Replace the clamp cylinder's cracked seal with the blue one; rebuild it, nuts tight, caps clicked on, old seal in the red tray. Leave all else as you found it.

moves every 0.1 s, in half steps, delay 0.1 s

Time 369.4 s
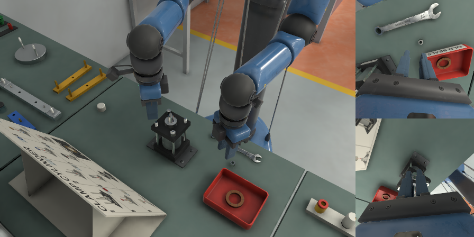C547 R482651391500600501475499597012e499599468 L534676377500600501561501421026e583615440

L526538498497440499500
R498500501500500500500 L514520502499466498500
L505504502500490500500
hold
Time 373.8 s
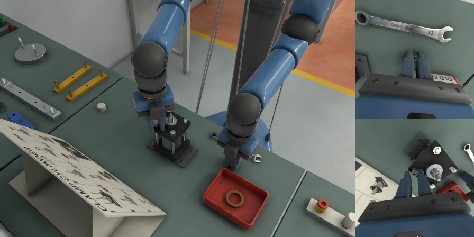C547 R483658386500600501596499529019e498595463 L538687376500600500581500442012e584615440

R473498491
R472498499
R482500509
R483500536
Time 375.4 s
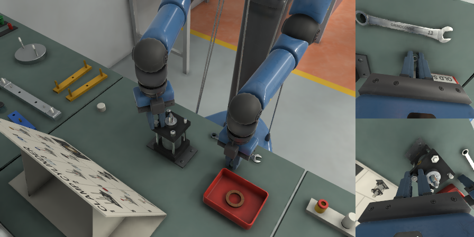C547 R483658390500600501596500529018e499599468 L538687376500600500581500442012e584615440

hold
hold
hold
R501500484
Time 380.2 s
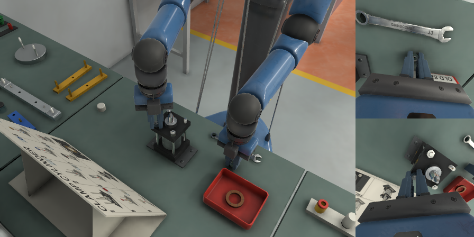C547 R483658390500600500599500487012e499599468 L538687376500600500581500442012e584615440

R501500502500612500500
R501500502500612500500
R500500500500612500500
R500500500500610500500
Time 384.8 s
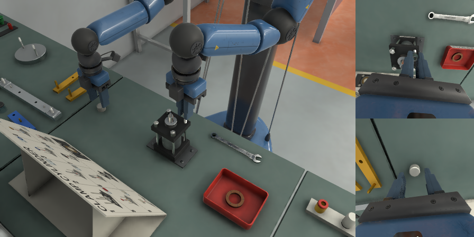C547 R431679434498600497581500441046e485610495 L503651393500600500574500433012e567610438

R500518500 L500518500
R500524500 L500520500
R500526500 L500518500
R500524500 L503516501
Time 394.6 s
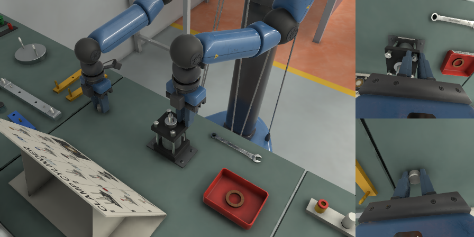C547 R431686434498600497581500441027e484609494 L503658393500600500590500456018e568611438

L500498500500390500500
L500500500500388500500
L500500500500388500500
L501500502500396500482
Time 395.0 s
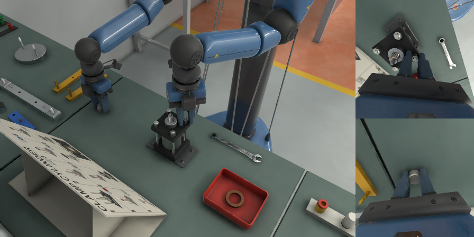C547 R431686434498600497581500441027e484609494 L503658393500600500592500539018e568611438

L500498500500436500500
hold
hold
hold
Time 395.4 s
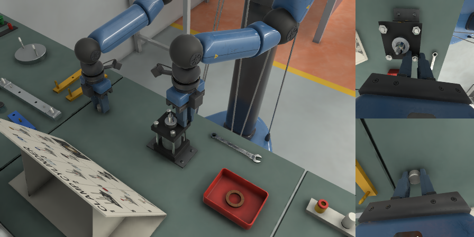C547 R431686434498600497581500441027e484609494 L503658393500600500570500571013e568611438

hold
L500500500500506500500
L500500500500544500500
L500500500500586500500
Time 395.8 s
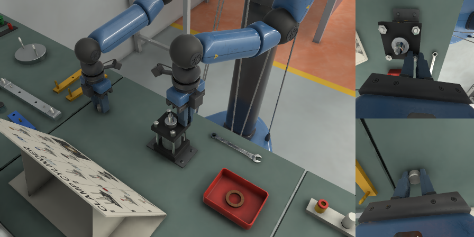C547 R431686434498600497581500441027e484609494 L503658393500600500575500567012e568611438

L500500500500604500500
L500500500500606500500
L501500502500604500500
L501500502500604500500
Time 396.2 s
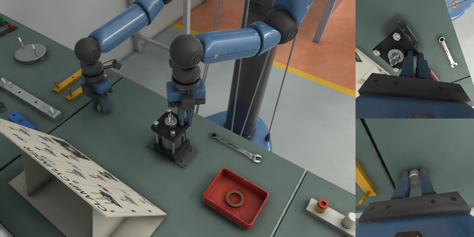C547 R431686434498600497581500441027e484609494 L503658393500600500600500494012e568611438

L503500501500606500500
L503500501500606500500
L503500501500606500500
L503500501500606500500
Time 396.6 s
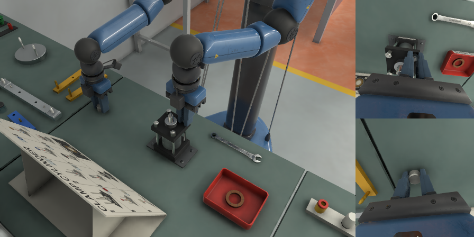C547 R431686434498600497581500441027e484609494 L503658393500600500564500423012e568611438

L503500501500604500500
L502500499499604498500
L502500499499606498500
L502500499499606498500
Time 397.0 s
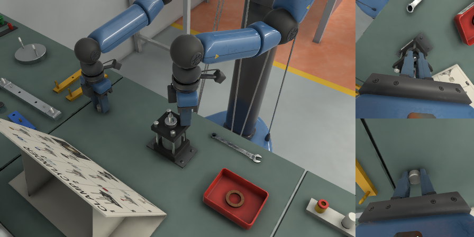C547 R431686434498600497581500441027e484609494 L503658393500600500488500401012e568611438

L502500499500606500500
L502500499500604500500
L502500499499604498500
L502500499498606501500
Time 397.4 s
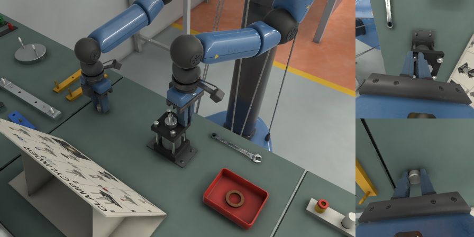C547 R431686434498600497581500441027e484609494 L503658393500600500420500440012e568611438

L502500499500606500500
L502500499500598500500
L502500499500562500500
hold
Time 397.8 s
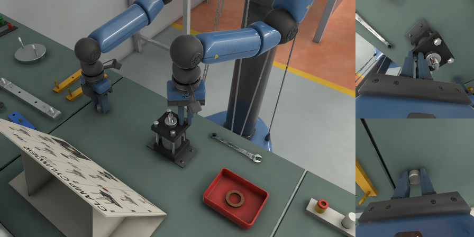C547 R431686434498600497581500441027e484609494 L503658393500600501400500510013e568611438

hold
hold
L502500499498502501510
L502500499498502501506
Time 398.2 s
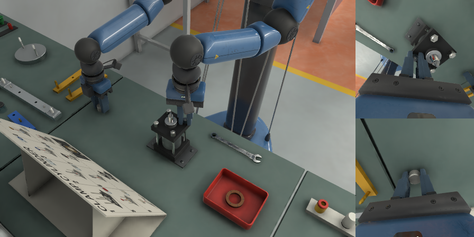C547 R431686434498600497581500441027e484609494 L503658393500600500401500514013e568611438

hold
hold
hold
hold
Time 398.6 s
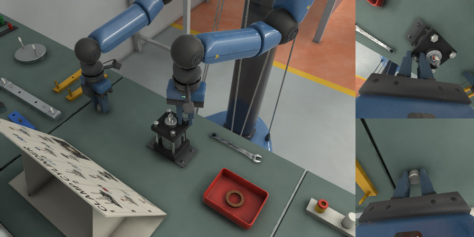C547 R431686434498600497581500441027e484609494 L503658393500600500401500514019e568611438

hold
hold
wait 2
L498498501
hold
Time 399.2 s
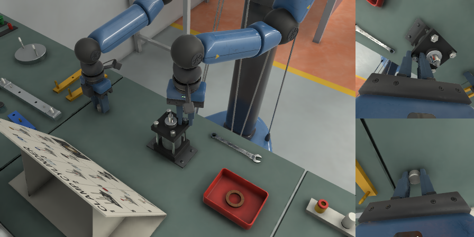C547 R431686434498600497581500441027e484609494 L503658393499600500401500514019e568611438

hold
hold
L501488502
L501476502500498500500
L504468500500490500500
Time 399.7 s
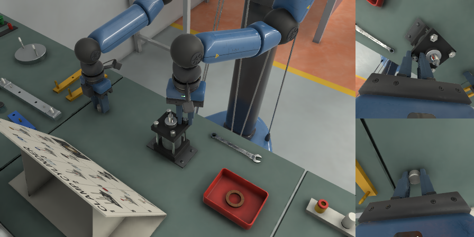C547 R431686434498600497581500441027e484609494 L503656393500600500401500514019e568611438

L509468500502476499532
L520476499502452499500
L530486498500430500500
L538496499500412500500
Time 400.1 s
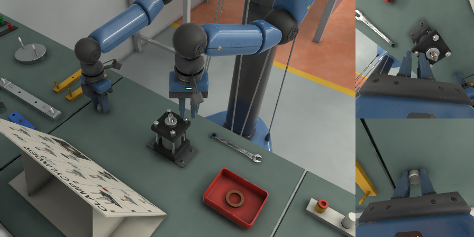C547 R431686434498600497581500441027e484609494 L506650393500600500401500486024e570612439

L540502499500402500500
L540506499500398500500
L538512499502396499500
L533520499502396499500
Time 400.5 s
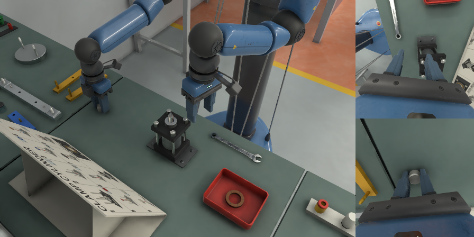C547 R431686434498600497581500441027e484609494 L515651393499600500437499422051e576614441

L529526499500398500500
L527530500500398500500
L527532500500396500500
L527534500500396500500
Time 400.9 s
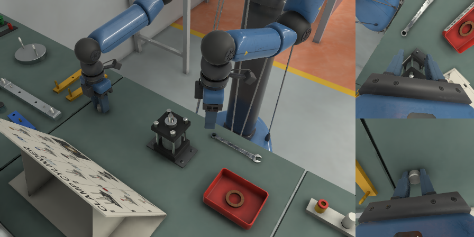C547 R431686434498600497581500441027e484609494 L521657392499600500512500401051e581616444

L527532500500398500500
L529532499500398500500
L529532499500396500500
L527532500500398500500
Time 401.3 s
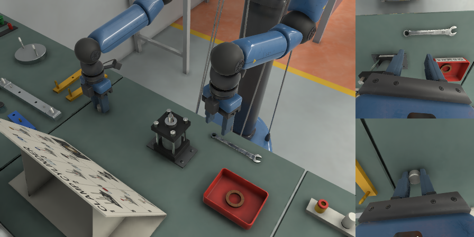C547 R431686434498600497581500441027e484609494 L528664392500600500580500440051e585617447

L526532498500398500500
L527532500500396500500
L527532500500396500500
L526532498500398500500
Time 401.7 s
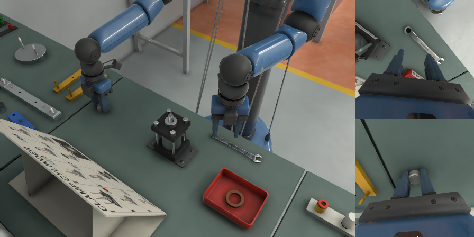C547 R431686434498600497581500441027e484609494 L534672392500600500599500515051e589617450

L525530501500404500500
L522526500498418501500
L517518498498436501500
L510510502500466500500
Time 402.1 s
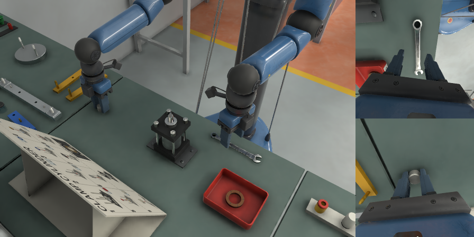C547 R431686434498600497581500441027e484609494 L539678392500600500567500574051e591618452

L503504501500490500500
L500500500
hold
hold
L502508504
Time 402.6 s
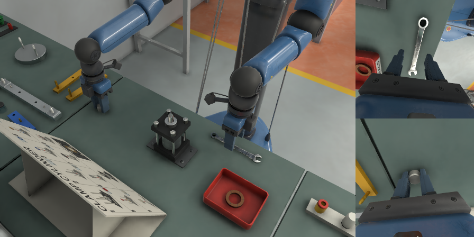C547 R431686434498600497581500441027e484609494 L539679392500600500559500580051e592618452

L504518507
L504526507
L499528503
L500526500
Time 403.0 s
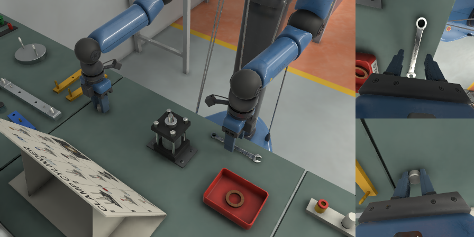C547 R431686434498600497581500441027e484609494 L540684393500600500560500580051e592618453

L500520500
L500510500
L500502500
hold
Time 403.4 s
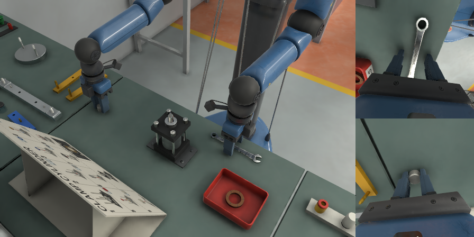C547 R431686434498600497581500441027e484609494 L540687393500600500560500580051e592618453

L501500502500498500460
L501500502500498500460
L500498500500500500460
hold
L500500500500500500460
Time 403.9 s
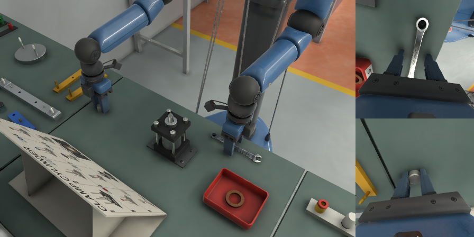C547 R431686434498600497581500441027e484609494 L540687393500600500559500581036e592618453

L500500500500500500471
hold
hold
hold
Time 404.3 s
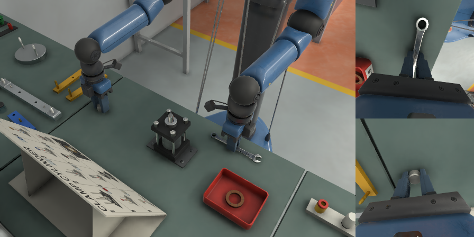C547 R431686434498600497581500441027e484609494 L540687393500600500559500581013e592618453

hold
L500478500
L500452500498500501500
L500428500494500505500
L501408502491500509500
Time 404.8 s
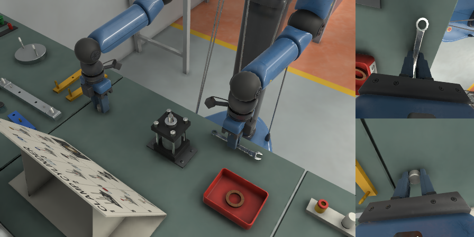C547 R431686434498600497581500441027e484609494 L540680393499600499559502581013e593618454

L501390502489500510500
L500380500489498510500
L496382502489498510500
L489392501489500510500
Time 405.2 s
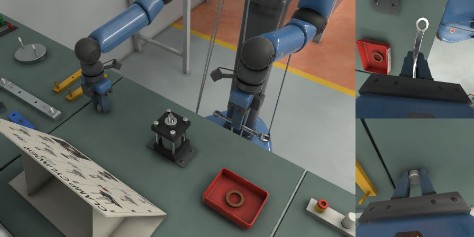C547 R431686434498600497581500441027e484609494 L540655393491599490558513580013e596618457

L468412503489500510500
L443436507492500511500
L413464511501500506500
L392486513507500501500
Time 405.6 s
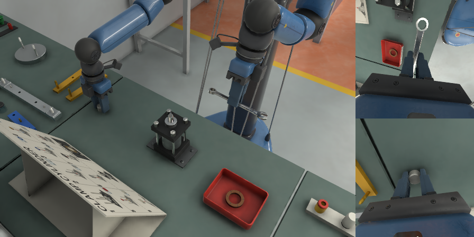C547 R431686434498600497581500441027e484609494 L531638394483597483556523579013e589618451

L381496514512500496500
L379498515512500494500
L379498515511500490500
L378498516511498490500
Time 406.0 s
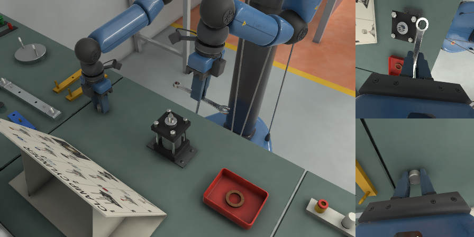C547 R431686434498600497581500441027e484609494 L504637397488599492557514581013e569612441

L378498516511498490500
L381498514508500489500
L386502514506500490500
L392510513503500494500
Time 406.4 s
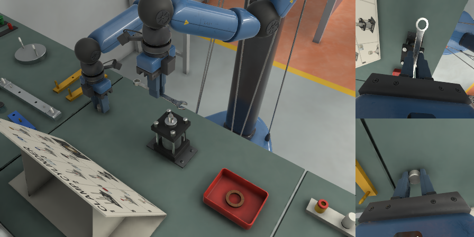C547 R431686434498600497581500441027e484609494 L477637401498600499557502582013e545598435

L415530510501500497500
L440550506
L468562503501498502500
L489558501
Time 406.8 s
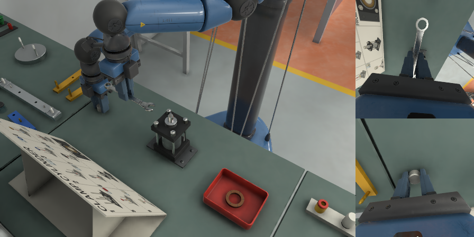C547 R431686434498600497581500441027e484609494 L460646403501600500557499582013e534587433

L499536498
hold
L502502499
hold
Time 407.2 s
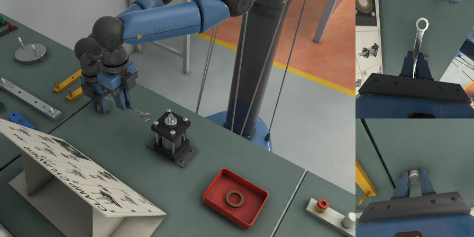C547 R431686434498600497581500441027e484609494 L460652403500600500556500583013e533586433

hold
hold
hold
L502500499
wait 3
